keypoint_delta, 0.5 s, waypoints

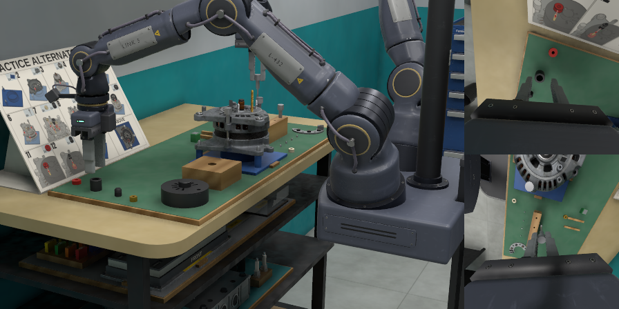R 67 358 1936, 0 100 0, -99 0 13, 15. L -286 480 1560, 0 100 0, 28 0 96, 38. Base. Camera 547, 0 28 96, 100 -1 0

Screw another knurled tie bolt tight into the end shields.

R426470418479500521521500482 L500500500 B500500500
